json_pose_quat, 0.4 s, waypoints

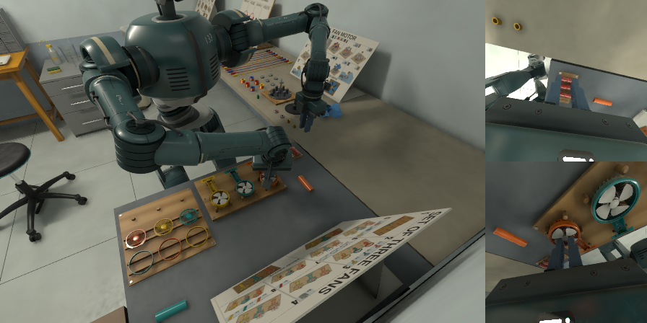R 402 49 46, -27 26 -93, -69 -73 -1, 10. L 361 284 91, 0 -1 -100, 97 -25 0, 19. Base. Camera 730 -356 592, -54 48 -69, 67 74 -2
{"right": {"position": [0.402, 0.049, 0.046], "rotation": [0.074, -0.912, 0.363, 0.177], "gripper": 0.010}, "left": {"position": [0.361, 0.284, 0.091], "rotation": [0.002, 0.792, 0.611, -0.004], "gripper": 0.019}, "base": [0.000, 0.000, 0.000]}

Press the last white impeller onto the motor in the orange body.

{"right": {"position": [0.402, 0.049, 0.042], "gripper": 0.000}}
